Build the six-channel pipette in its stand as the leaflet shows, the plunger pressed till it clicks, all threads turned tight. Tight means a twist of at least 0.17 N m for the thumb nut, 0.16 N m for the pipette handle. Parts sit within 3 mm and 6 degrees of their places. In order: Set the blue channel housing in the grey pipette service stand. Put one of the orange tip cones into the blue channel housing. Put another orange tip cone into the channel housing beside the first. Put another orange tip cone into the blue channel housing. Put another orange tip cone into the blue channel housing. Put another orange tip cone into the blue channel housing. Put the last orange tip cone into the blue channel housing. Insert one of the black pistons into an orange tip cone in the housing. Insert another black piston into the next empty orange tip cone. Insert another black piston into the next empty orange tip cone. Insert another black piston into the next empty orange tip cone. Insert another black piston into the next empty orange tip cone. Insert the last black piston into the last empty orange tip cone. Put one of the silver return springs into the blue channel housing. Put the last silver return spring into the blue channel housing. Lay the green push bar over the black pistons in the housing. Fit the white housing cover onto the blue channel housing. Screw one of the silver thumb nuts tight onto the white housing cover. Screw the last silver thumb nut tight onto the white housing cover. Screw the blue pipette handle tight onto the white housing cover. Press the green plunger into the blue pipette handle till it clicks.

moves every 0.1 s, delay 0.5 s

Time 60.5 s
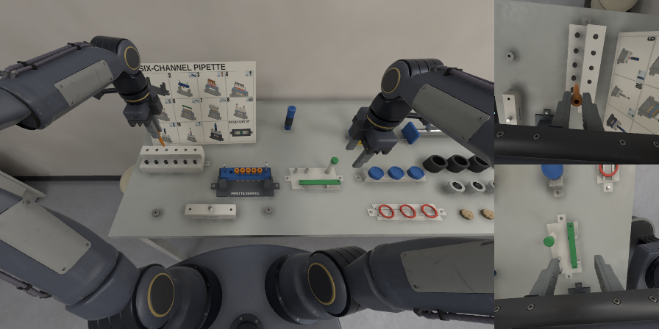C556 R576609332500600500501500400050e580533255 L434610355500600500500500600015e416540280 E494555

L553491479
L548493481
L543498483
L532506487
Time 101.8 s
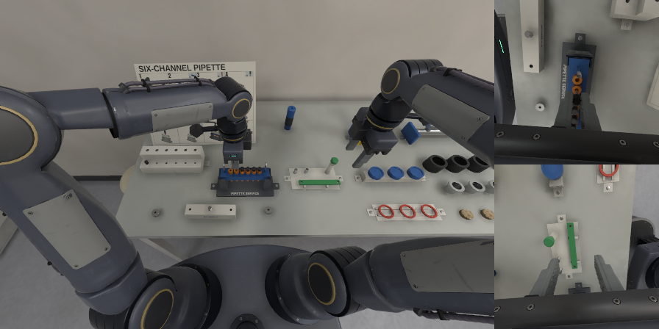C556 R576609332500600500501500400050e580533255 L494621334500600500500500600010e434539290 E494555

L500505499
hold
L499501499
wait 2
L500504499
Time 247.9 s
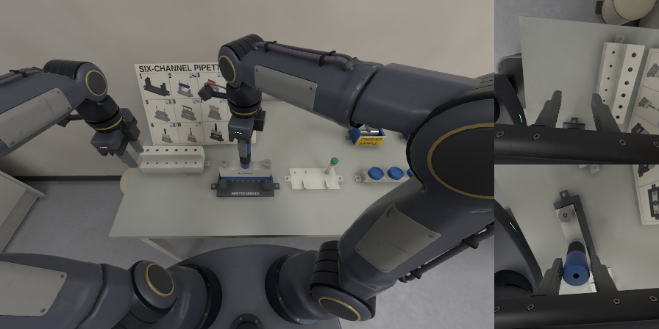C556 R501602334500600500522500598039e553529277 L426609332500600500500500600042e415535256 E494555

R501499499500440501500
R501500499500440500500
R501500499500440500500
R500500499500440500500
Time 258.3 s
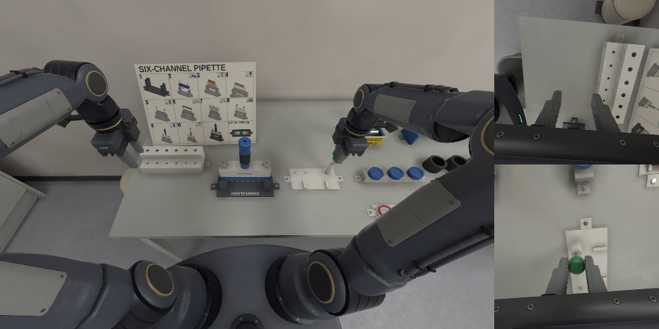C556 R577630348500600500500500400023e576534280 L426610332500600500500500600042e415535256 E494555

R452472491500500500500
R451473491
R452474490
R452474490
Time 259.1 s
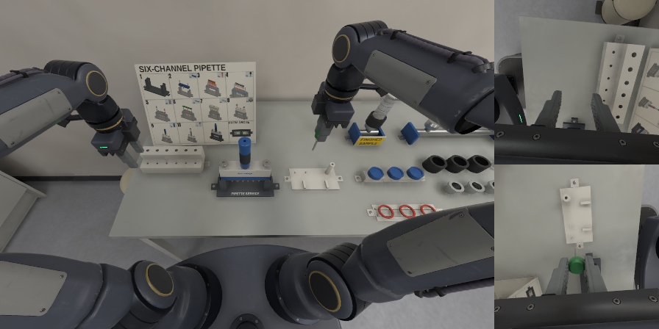C556 R550598343500600500500500400023e576532269 L426610332500600500500500600042e415535256 E494555

R453474491
R454475491
R461481492
R469487493
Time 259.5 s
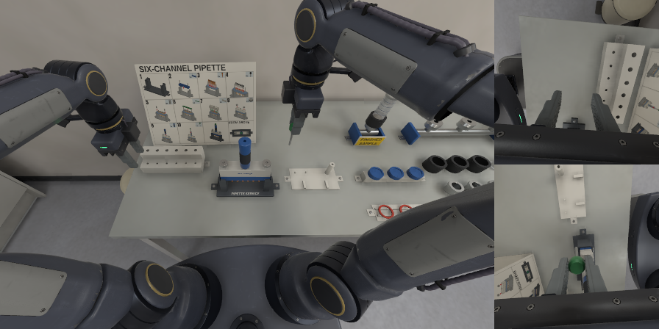C556 R530588339500600500500500400023e572531273 L426610332500600500500500600042e415535256 E494555

R479497495
R487505497
R495506498
hold
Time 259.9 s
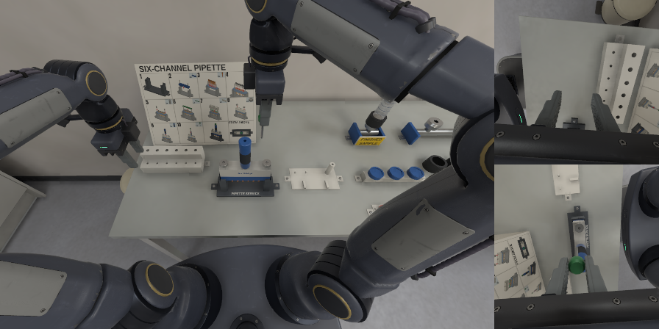C556 R510577336500600500500500400023e564531278 L426610332500600500500500600042e415535256 E494555

R501499499
hold
hold
R501501499
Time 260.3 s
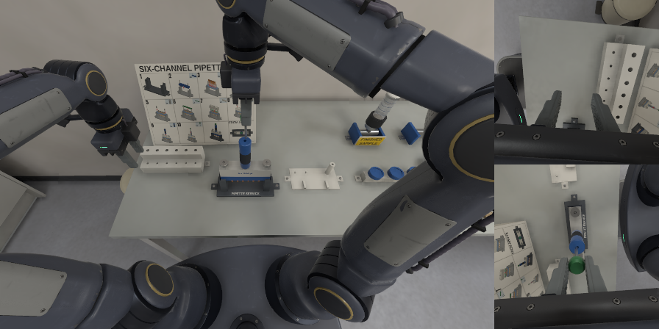C556 R502577334500600500500500400023e558531282 L426610332500600500500500600042e415535256 E494555

R501502499
R501504499
R500505499
hold
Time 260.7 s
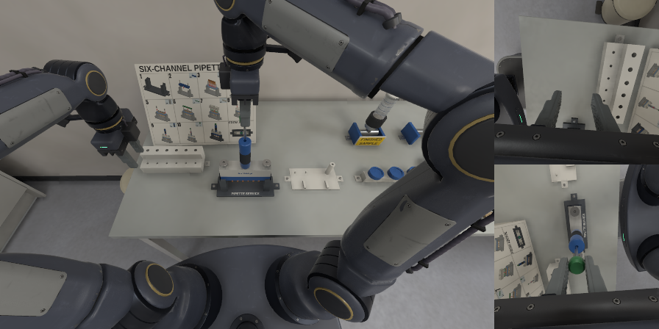C556 R501577334500600500500500400023e558531282 L426610332500600500500500600042e415535256 E494555

R501501499
hold
hold
R501508499
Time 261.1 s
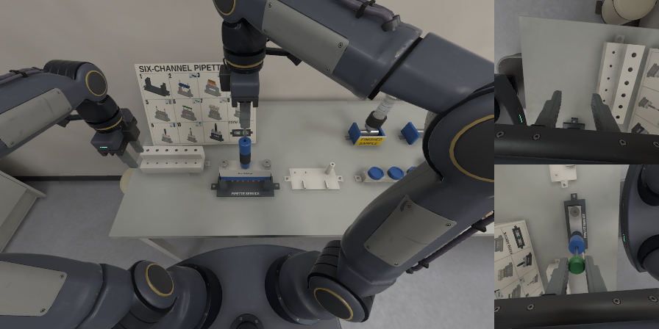C556 R501578334500600500500500400023e558531282 L426610332500600500500500600042e415535256 E494555

R501517499
R501522500
R500522500
R500517499
R501512499
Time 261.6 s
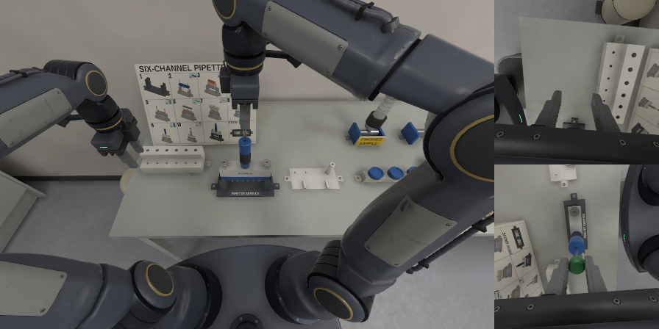C556 R501579334500600500500500400023e558531281 L426610332500600500500500600042e415535256 E494555

R501509499
R501508499
R501510499
R501512500
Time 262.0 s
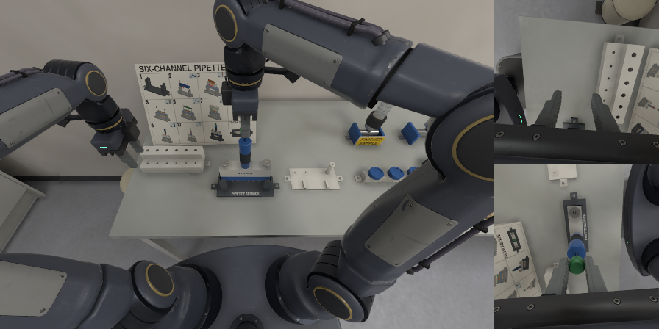C556 R501587335500600500500500400023e559531282 L426610332500600500500500600042e415535256 E494555

R501513500
hold
hold
hold
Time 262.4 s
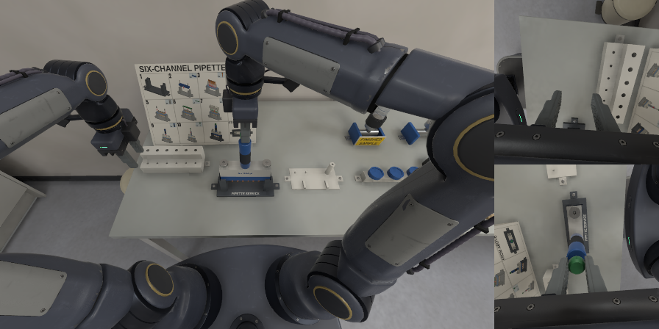C556 R501590334500600500500500400023e559531282 L426610332500600500500500600042e415535256 E494555

R501505499
R501500499499500499516
R501499499
hold
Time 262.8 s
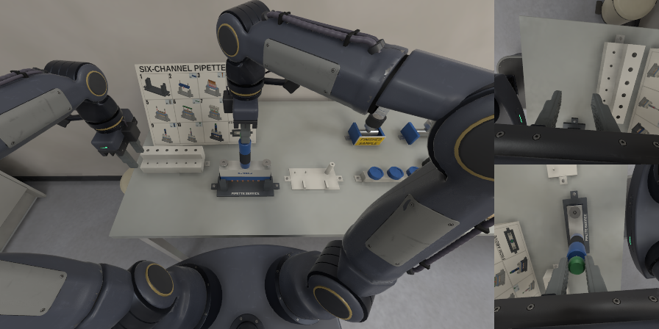C556 R501591335499600500500500400023e559531282 L426610332500600500500500600042e415535256 E494555

hold
hold
hold
R502499499500500500522
R513497498
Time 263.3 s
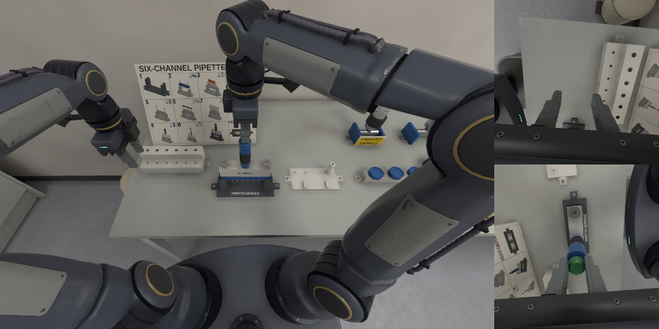C556 R501591335500600500500500400023e559531281 L426609332500600500500500600042e415535256 E494555

R526494497
R541491496
R550488495
R555487494
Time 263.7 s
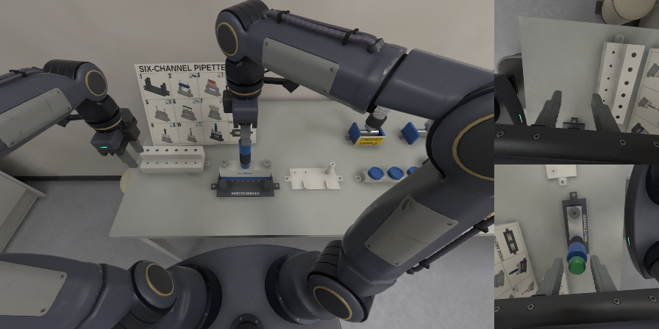C556 R502591334500600500500500400045e559531282 L426609332500600500500500600042e415535256 E494555

R557487494
R556488495
R556488495
R555488494
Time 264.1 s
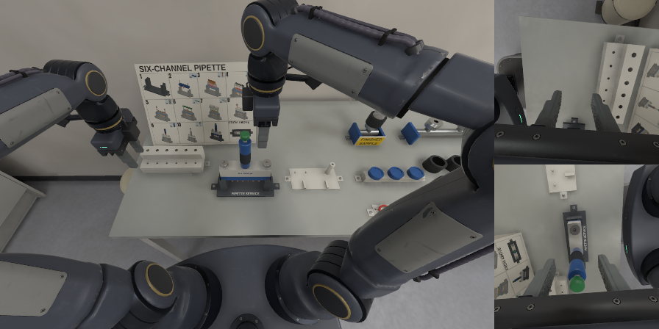C556 R514588333500600500500500400061e565531277 L426609332500600500500500600042e415535256 E494555

R551488495
R540491496
R528494497
R515496498
